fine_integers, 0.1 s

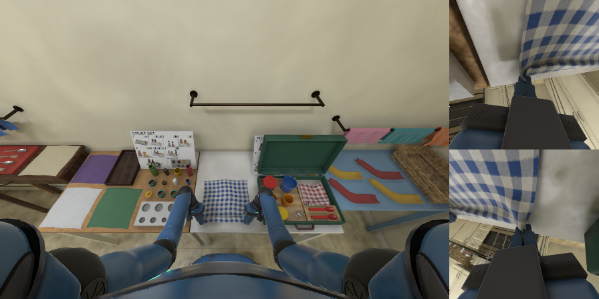R 369 -129 29, -43 40 -81, -6 -91 -41, 8. L 368 137 29, -44 -33 -83, 2 -93 35, 2. Base. Head 0 50. Camera 153 0 982, 62 0 -78, 0 -100 0
36884,-12907,2910,-26432,-551,6112,783,36800,13663,2946,27076,-854,-6391,176,0,0,0,17,8736

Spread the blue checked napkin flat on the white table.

36826,-13050,2941,-26489,-533,6134,409,36719,13816,2954,27059,-844,-6457,30,-1,16,3,-6,8737
